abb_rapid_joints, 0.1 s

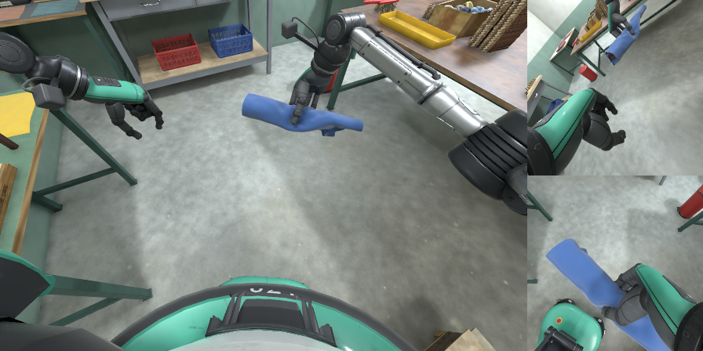R joints 73 23 -62 71 73 -86 43, 551 -48 154, -52 23 -82, 85 13 -51, 23, tips 19 19 125, 21 61 127, 4 53 126, -12 53 121, -28 51 110. L joints 30 84 -25 114 99 -58 -23, 444 304 193, -1 0 -100, -70 72 0, 20, tips 15 -22 124, 16 -72 125, 6 -43 74, -10 -41 66, -21 -39 60. Torso joints 284. Base. Head 4 52. Camera 111 5 526, 55 4 -83, 6 -100 -1
T_ROB_R: MoveAbsJ [73.4,23.1,-62.0,70.8,72.6,-86.4,42.6], vmax, fine, tool0;
T_ROB_R: g_MoveTo 22.6;
T_ROB_R: Set_thumb [18.7,19.3,124.8];
T_ROB_R: Set_index [20.9,61.0,126.6];
T_ROB_R: Set_middle [3.9,52.7,125.9];
T_ROB_R: Set_ring [-12.5,52.5,120.8];
T_ROB_R: Set_little [-27.7,51.4,109.5];
T_ROB_L: MoveAbsJ [30.1,83.8,-25.0,114.0,99.0,-58.3,-22.9], vmax, fine, tool0;
T_ROB_L: g_MoveTo 20.5;
T_ROB_L: Set_thumb [14.6,-22.1,123.8];
T_ROB_L: Set_index [15.6,-71.7,125.2];
T_ROB_L: Set_middle [6.0,-43.5,74.1];
T_ROB_L: Set_ring [-9.9,-40.6,66.0];
T_ROB_L: Set_little [-21.4,-39.1,59.7];
Set_torso [284.2];
Set_base [0.0,0.0,0.0];
Set_head [3.7,51.8];

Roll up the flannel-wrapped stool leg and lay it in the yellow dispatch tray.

T_ROB_R: MoveAbsJ [73.4,23.2,-62.0,71.3,72.6,-86.5,42.9], vmax, fine, tool0;
T_ROB_R: g_MoveTo 8.0;
T_ROB_R: Set_thumb [16.5,40.8,120.0];
T_ROB_R: Set_index [20.3,46.4,121.8];
T_ROB_R: Set_middle [4.1,47.3,123.4];
T_ROB_R: Set_ring [-12.4,51.9,120.5];
T_ROB_R: Set_little [-27.4,49.5,108.8];
T_ROB_L: MoveAbsJ [29.8,84.4,-25.0,114.3,99.5,-57.7,-23.0], vmax, fine, tool0;
T_ROB_L: g_MoveTo 20.4;
T_ROB_L: Set_thumb [14.6,-22.2,123.9];
T_ROB_L: Set_index [15.2,-71.2,125.1];
T_ROB_L: Set_middle [5.9,-43.6,74.1];
T_ROB_L: Set_ring [-9.9,-40.7,66.2];
T_ROB_L: Set_little [-20.7,-39.4,58.9];
Set_base [1.8,-0.1,-0.1];
